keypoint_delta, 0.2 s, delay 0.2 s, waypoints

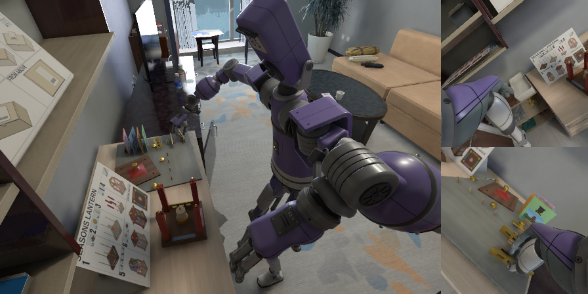R -273 844 1170, 0 100 0, -90 0 -43, 14, tips 14 33 125, 24 61 125, 6 62 126, -10 40 66. L 67 430 210, 0 100 0, 97 0 23, 96, tips 15 12 123, 21 -106 124, 4 -106 125, -13 -107 122. Base. Camera 893, -3 63 77, 100 4 0

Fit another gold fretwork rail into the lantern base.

R500509500496500498504500502t500500500i500500500r500500500 L500500500500500500500500500 B500500500
